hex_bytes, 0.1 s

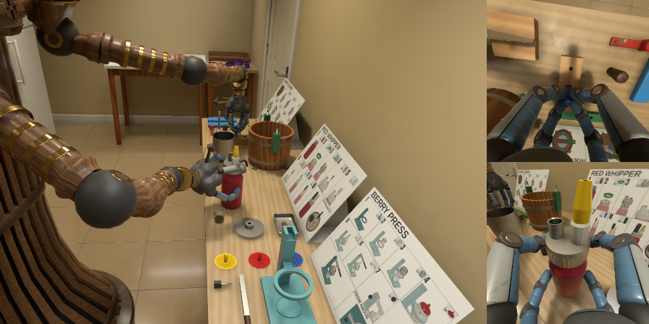R -7 655 1100, 65 32 68, 35 67 -65, 96, tips 0 -58 178, 58 1 178, 5 57 178, -56 -6 177. L 7 703 1665, 0 100 0, -85 0 53, 13, tips 0 17 178, 16 0 178, 0 -15 178, -17 1 178. Base. Camera 783, 3 47 88, 100 -6 0

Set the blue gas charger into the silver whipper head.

8008008008008008009608008008008008008008008008008008008008177F9720800800800FFF800800800800800800800800800800800800800800800
